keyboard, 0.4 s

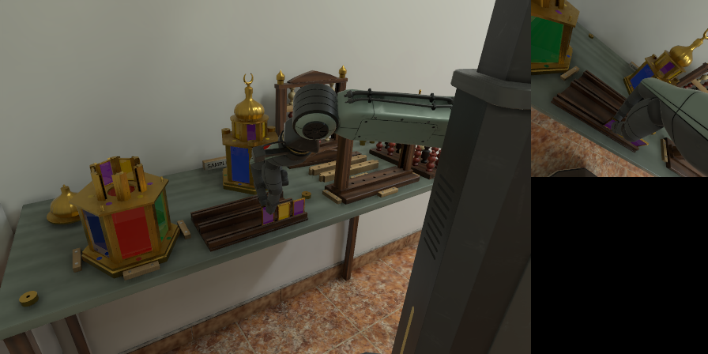R 3 358 607, 0 100 1, -47 -1 89, 0, tips 20 46 148, 22 65 150, 8 52 79, -13 49 71. Base. Camera 423, 0 43 90, 100 1 0

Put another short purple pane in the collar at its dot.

> a39 r56 w1 q16 middle 0 1 -2 ring 0 1 -2
